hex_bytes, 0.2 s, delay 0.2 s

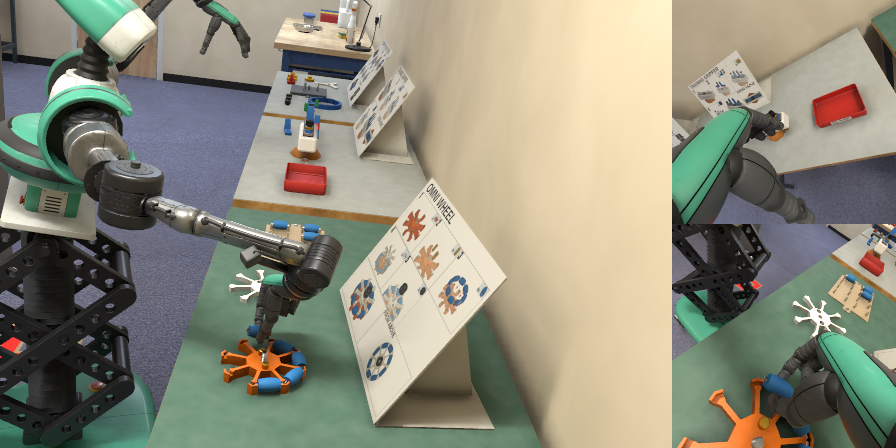R -49 624 1006, -22 97 -4, -25 -1 97, 8, tips 16 31 124, 16 62 125, 6 45 63, -10 43 56, -22 42 51. L -269 315 1911, 0 100 0, -94 0 -33, 96, tips 15 12 123, 21 -106 124, 4 -106 125, -13 -107 122, -28 -104 102. Base. Camera 663, 5 38 92, 99 -13 0

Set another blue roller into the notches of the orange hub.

7F3801827800800800FFF800800800800800800800800800800800800800800800800800800800800800000800800800800800800800800800800800800800800800800800800
